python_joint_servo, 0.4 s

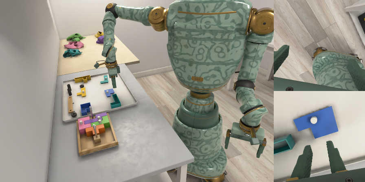R joints 50 104 -80 127 -123 63 63, 264 -466 821, 0 0 -100, -77 -64 0, 28. L joints 12 -4 5 105 48 -137 45, 401 254 710, 0 0 -100, 0 -100 0, 110. Torso joints 291. Base. Camera 1103 162 1373, -75 -42 -51, -45 89 -7
right.servo_j([0.877, 1.807, -1.398, 2.208, -2.149, 1.094, 1.093])
right.gripper.move(0.028)
left.servo_j([0.202, -0.064, 0.093, 1.839, 0.833, -2.391, 0.791])
left.gripper.move(0.110)
torso.move(0.291)
base.move(0.000, 0.000, 0.000)

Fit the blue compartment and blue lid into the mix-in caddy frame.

right.servo_j([0.877, 1.800, -1.397, 2.194, -2.141, 1.096, 1.086])
left.servo_j([0.206, -0.066, 0.089, 1.833, 0.828, -2.391, 0.795])
base.move(0.006, -0.006, 0.000)
